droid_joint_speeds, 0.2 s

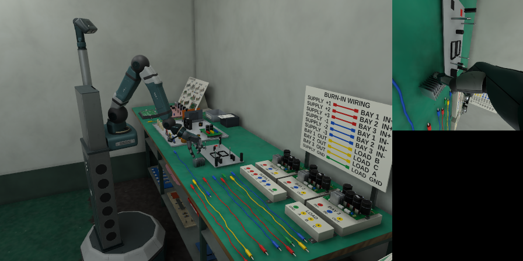R joints 47 25 137 -39 -66, 388 -385 880, -3 -77 -64, 100 0 -5, 0, tips 75 40 109, 20 41 116, 6 35 74. Torso joints 581. Base. Camera -325 -1685 1527, 45 83 -33, 88 -48 -3

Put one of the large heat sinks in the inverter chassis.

[0.03, -0.10, -0.72, 1.83, 0.39, 1.00, 0.008, 0.001, -0.005, 0.000, 0.000, 0.000, 0.000, 0.000, 0.000, 0.000, 0.000, 0.000, 0.00]
